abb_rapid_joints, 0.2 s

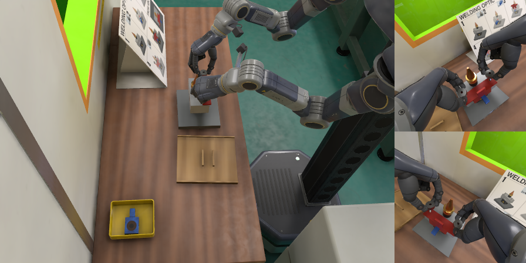R joints 44 31 -56 108 35 -82 22, 490 -115 153, -5 30 -95, 98 18 1, 17, tips 16 30 124, 24 63 126, 6 62 125, -10 43 56, -22 41 51. L joints -58 30 45 103 -7 -85 3, 490 -13 153, -3 -29 -96, -98 18 -2, 16, tips 15 -30 124, 24 -62 125, 6 -62 125, -10 -43 56, -22 -42 51. Torso joints 673. Base. Camera 624 762 1093, -8 -55 -83, -100 7 5
T_ROB_R: MoveAbsJ [44.4,30.7,-56.2,108.1,34.7,-81.7,21.8], vmax, fine, tool0;
T_ROB_R: g_MoveTo 17.2;
T_ROB_R: Set_thumb [15.5,30.0,124.2];
T_ROB_R: Set_index [24.4,62.7,125.9];
T_ROB_R: Set_middle [6.5,61.8,124.8];
T_ROB_R: Set_ring [-10.0,43.0,55.6];
T_ROB_R: Set_little [-21.7,41.4,51.3];
T_ROB_L: MoveAbsJ [-57.9,30.5,45.0,103.0,-7.3,-85.3,2.7], vmax, fine, tool0;
T_ROB_L: g_MoveTo 16.3;
T_ROB_L: Set_thumb [15.2,-30.3,124.4];
T_ROB_L: Set_index [24.0,-61.8,125.4];
T_ROB_L: Set_middle [5.8,-61.5,125.3];
T_ROB_L: Set_ring [-10.2,-42.9,55.7];
T_ROB_L: Set_little [-21.8,-41.6,50.5];
Set_torso [673.2];
Set_base [0.0,0.0,0.0];

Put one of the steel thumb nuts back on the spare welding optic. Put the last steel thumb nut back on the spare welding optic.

T_ROB_R: MoveAbsJ [44.7,30.0,-56.5,107.7,34.1,-81.0,21.1], vmax, fine, tool0;
T_ROB_R: g_MoveTo 2.3;
T_ROB_R: Set_thumb [17.0,39.1,121.9];
T_ROB_R: Set_index [23.3,56.6,124.3];
T_ROB_R: Set_middle [6.3,57.8,123.7];
T_ROB_R: Set_ring [-10.1,43.3,55.2];
T_ROB_R: Set_little [-21.1,40.6,52.2];
T_ROB_L: MoveAbsJ [-58.1,29.7,45.0,102.7,-7.2,-84.2,2.9], vmax, fine, tool0;
T_ROB_L: g_MoveTo 1.6;
T_ROB_L: Set_thumb [16.4,-44.7,120.4];
T_ROB_L: Set_index [22.3,-53.1,122.6];
T_ROB_L: Set_middle [5.7,-54.8,122.5];
T_ROB_L: Set_ring [-10.3,-43.1,55.4];
T_ROB_L: Set_little [-21.4,-41.6,50.5];
